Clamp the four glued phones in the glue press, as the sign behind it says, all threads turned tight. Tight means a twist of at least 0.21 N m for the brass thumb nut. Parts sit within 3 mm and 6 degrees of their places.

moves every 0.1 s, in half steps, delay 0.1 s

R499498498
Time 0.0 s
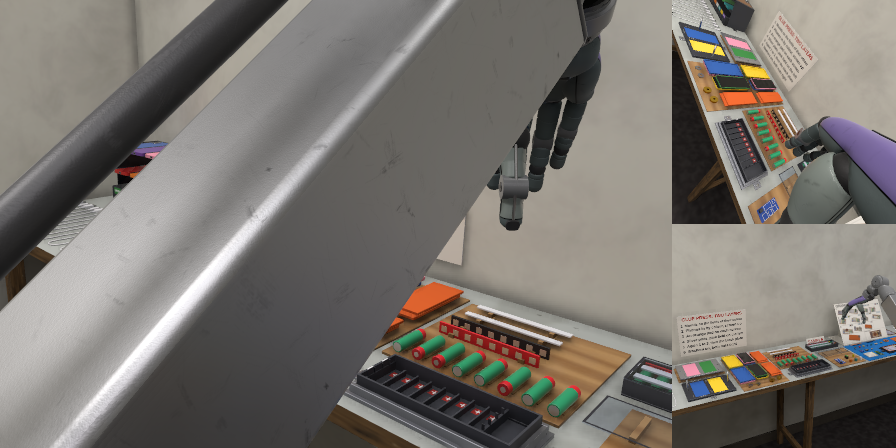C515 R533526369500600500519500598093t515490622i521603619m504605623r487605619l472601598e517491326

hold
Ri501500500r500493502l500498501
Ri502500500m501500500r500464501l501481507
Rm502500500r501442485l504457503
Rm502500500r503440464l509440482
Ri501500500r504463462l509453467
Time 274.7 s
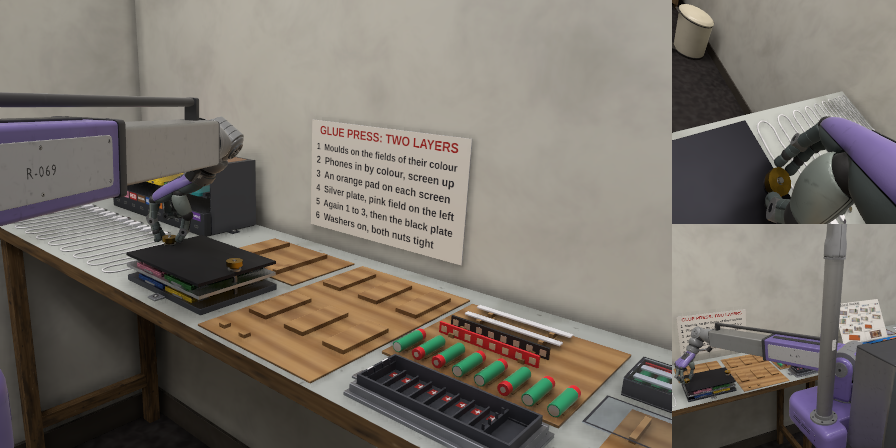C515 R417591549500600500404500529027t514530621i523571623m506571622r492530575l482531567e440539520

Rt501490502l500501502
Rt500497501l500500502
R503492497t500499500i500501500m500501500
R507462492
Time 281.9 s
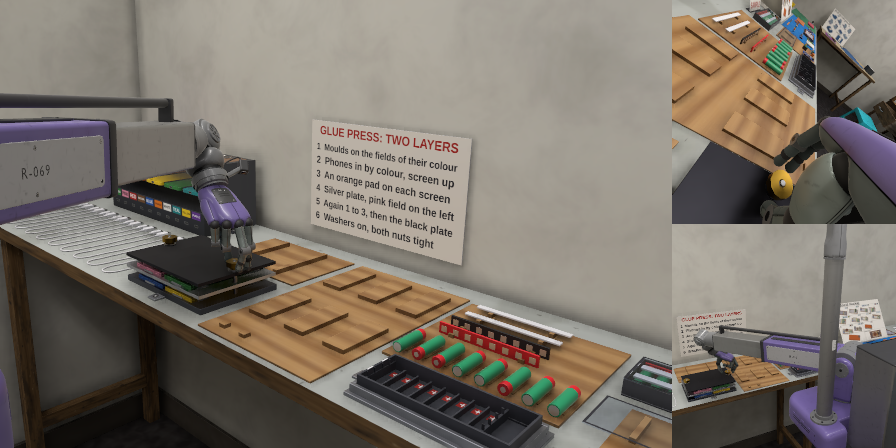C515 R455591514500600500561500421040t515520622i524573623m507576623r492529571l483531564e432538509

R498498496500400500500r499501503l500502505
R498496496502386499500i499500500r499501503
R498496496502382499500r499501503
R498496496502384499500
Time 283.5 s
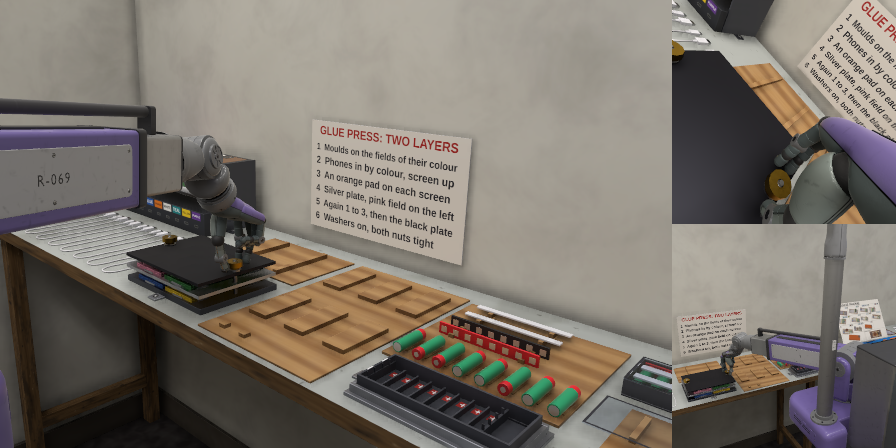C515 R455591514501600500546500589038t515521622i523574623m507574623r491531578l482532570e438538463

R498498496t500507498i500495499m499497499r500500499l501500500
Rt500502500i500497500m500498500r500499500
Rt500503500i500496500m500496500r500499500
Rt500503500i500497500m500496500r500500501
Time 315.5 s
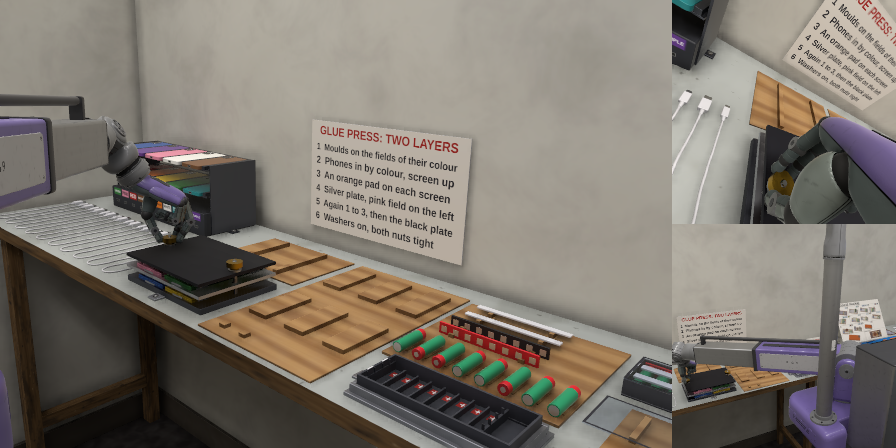C515 R416591550500600501595500533019t515531621i524562622m504567623r492528565l483531557e394538509

Ri498487496m501478490r500501498
hold
hold
R504496494500548500500
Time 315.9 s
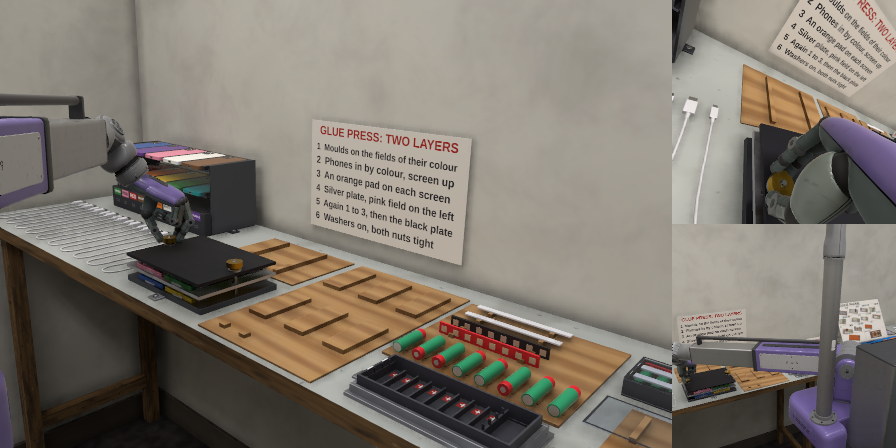C515 R416591550500600500596500526019t515531621i525561622m507567623r492529564l483532557e392538513

R505496496500584500500
R505496496497572499500
hold
R503496492498510501500t515533483i496490497m497476489
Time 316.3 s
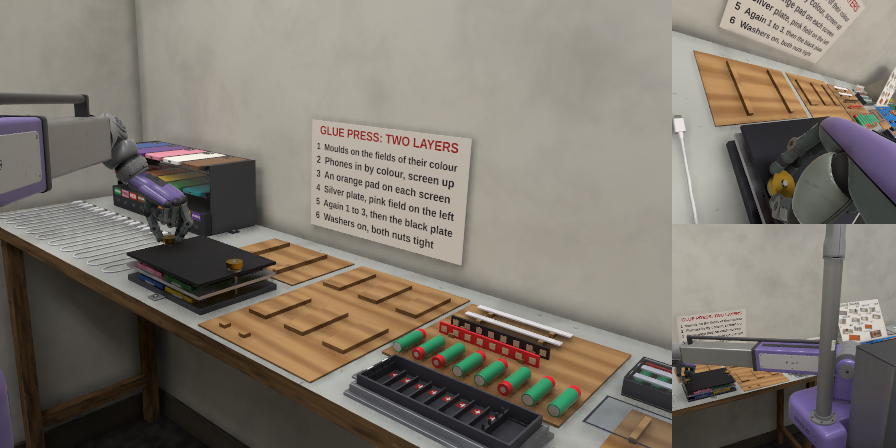C515 R416591550501600501599499488019t509531621i525560622m508568623r492529564l483532557e390538523

hold
Rt517534483
Rt509518494i498494498m499487495r500500499
Rt499500500i501499500m501500500r500500501l501500500
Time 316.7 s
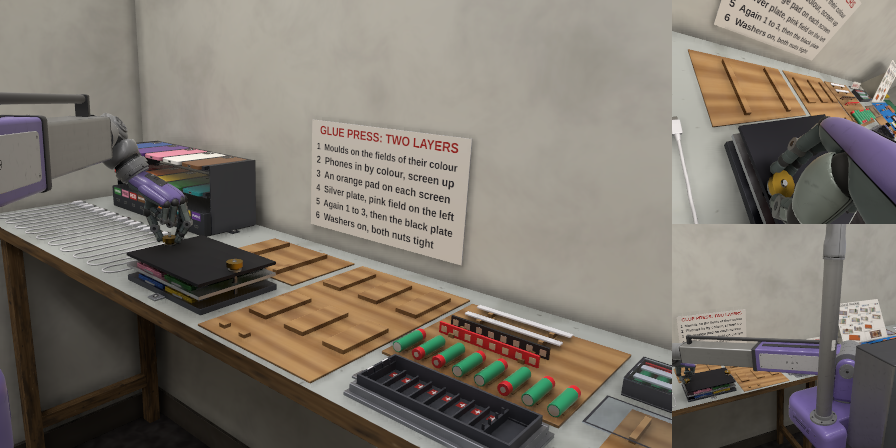C515 R416591550501600501599499486019t509530621i525561622m507568623r492529564l483532557e390538524

Rt500499500m500501500r499500500l500500499
Ri500501500m500501500r500500499l499500500
Rm500501500r500500499l500500501
Rt501501499i499501499m500502500r500500501
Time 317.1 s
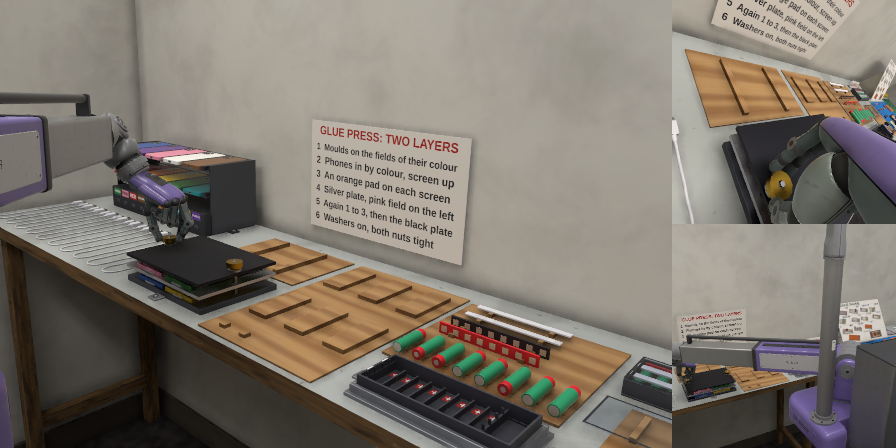C515 R417590549501600501599499485024t509527622i526563623m508569624r492529564l482531556e391538524

Rt501497499i499504500m500505500l501500502
Rt504492499i499510500m499506499r500500503l501499505
Rt506493500i498511500m499504499r500500503l500499507
Rt504497501i499506501m499500500r499502508l500500506
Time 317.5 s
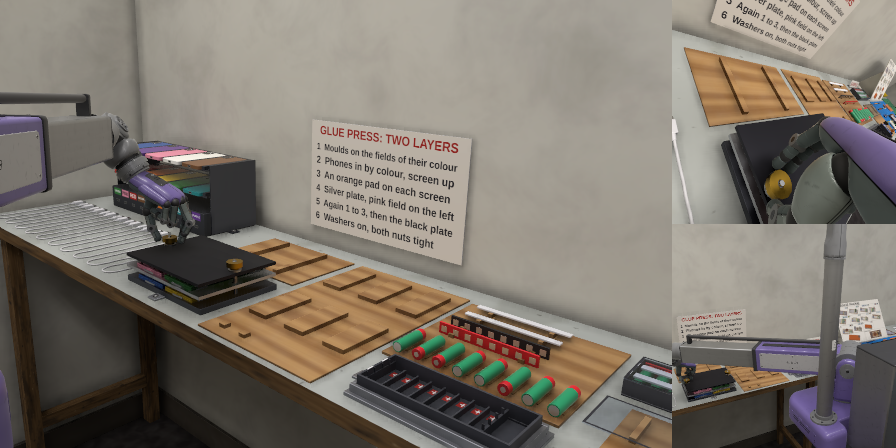C515 R417590549500600500599500485035t511522621i525571622m507575623r492529567l483531559e391538524

R498480490t502498501i499505501m499502500r499502507
R493446479t501495500i500506500m500505500r499502506l500500505
R484424461t501492500i500509500m500509500r500501503l500500505
R472424440t501491500i500509500m500508500r500501503l500501503
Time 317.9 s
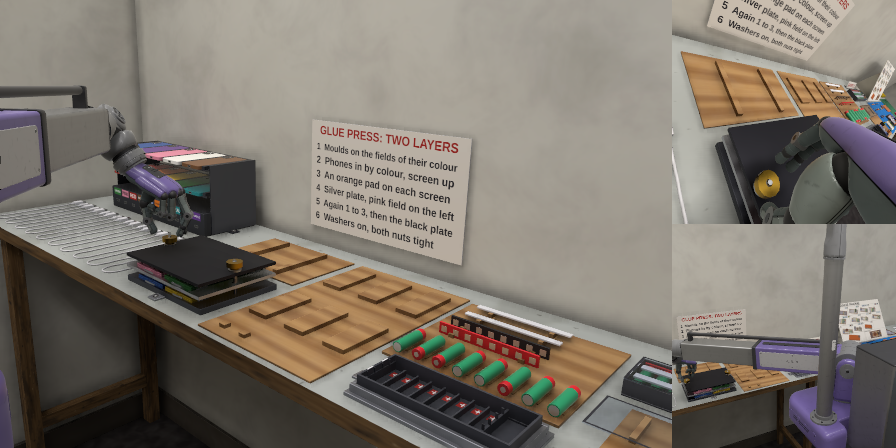C515 R416584547500600500599500485046t515518622i524579623m507579623r491531576l482531566e390535523

R465434424i500505500l500501502
R462438418i500501500r500500501l500501502
R465446419l500501503
R466456423
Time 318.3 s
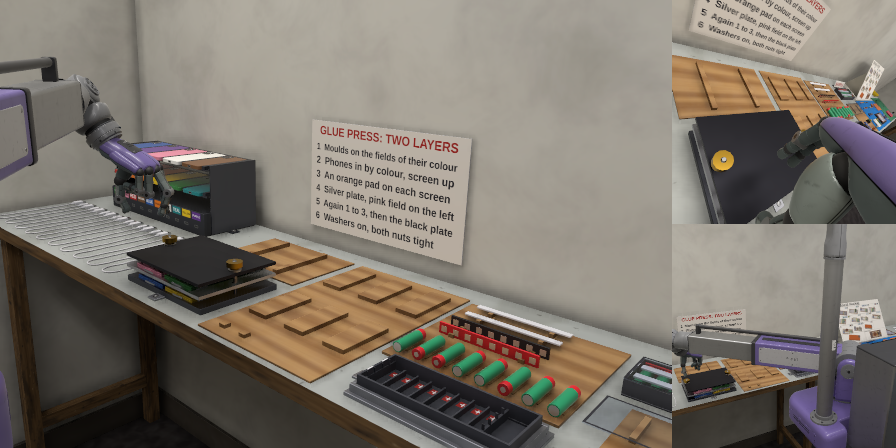C515 R409571532500600500599500485060t515510622i524585623m506585623r491532578l482532569e385523509

R473470442
R488484468
hold
hold
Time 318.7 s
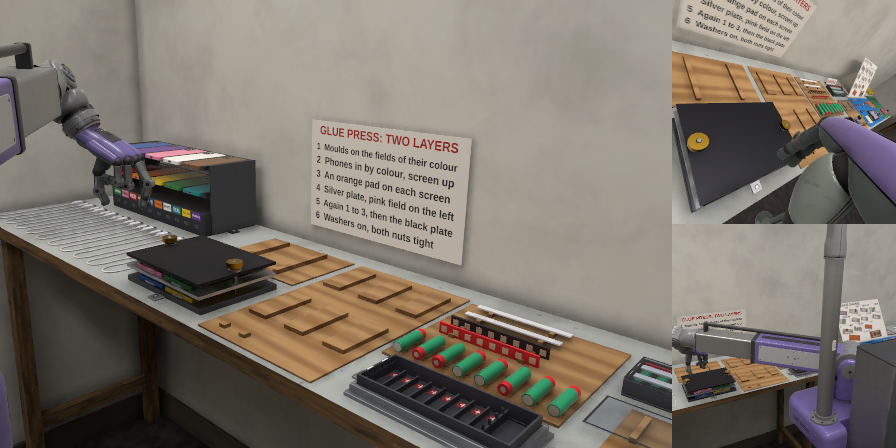C515 R404566523500600500599500485060t515510622i524585623m506585623r491532579l482532570e381517498

hold
hold
hold
hold
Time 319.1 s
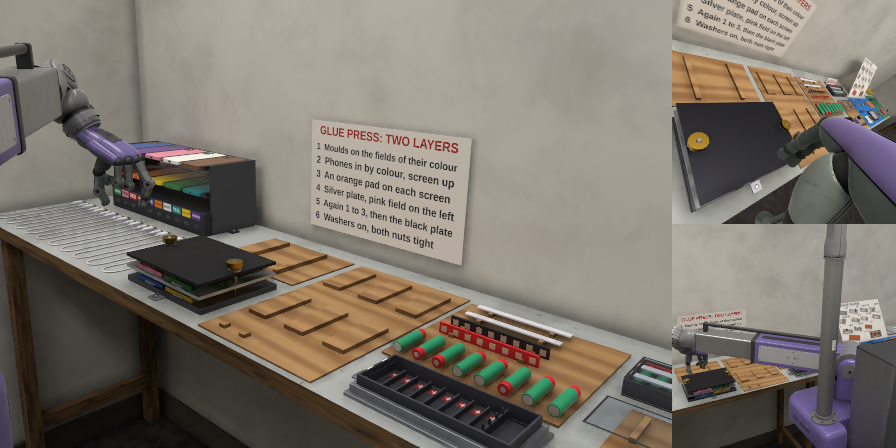C515 R404566523500600500599500485060t515510622i524585623m506585623r491532579l482532570e381517498

hold
hold
hold
hold
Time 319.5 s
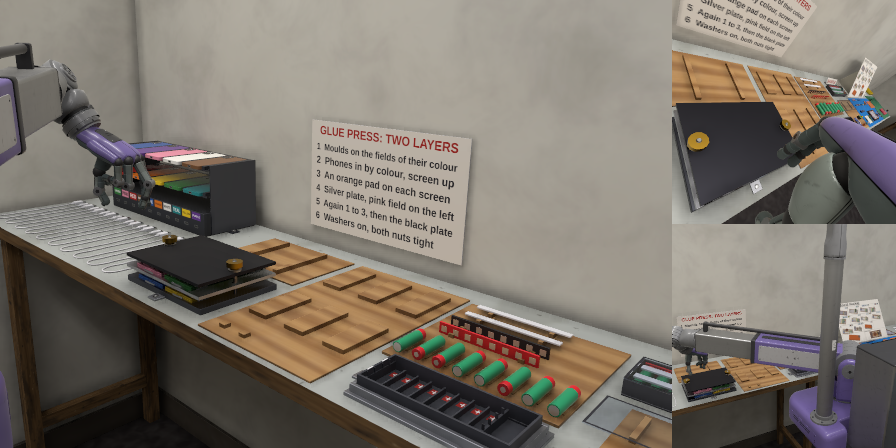C515 R404566523500600500599500485060t515510622i524585623m506585623r491532579l482532570e381517498

done
